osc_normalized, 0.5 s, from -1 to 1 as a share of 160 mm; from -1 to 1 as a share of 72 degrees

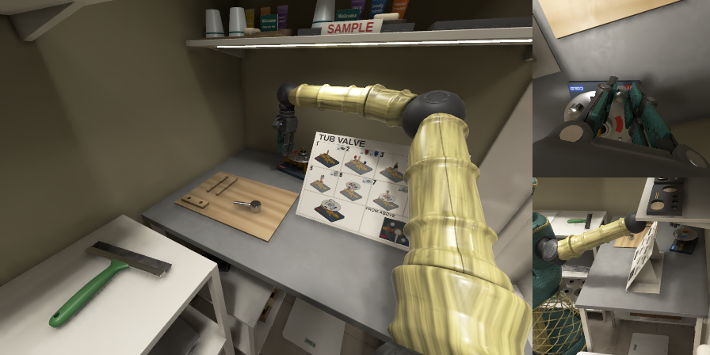R 820 -550 132, -1 1 -100, 100 1 -1, 23. Base. Head -30 31. Camera 128 -46 495, 74 -43 -52, -51 -86 0

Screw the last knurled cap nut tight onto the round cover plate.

[0.187, -0.598, 0.068, -0.004, 0.002, 0.160, 0.70, 0.000, 0.000, 0.000, 0.000, 0.000]
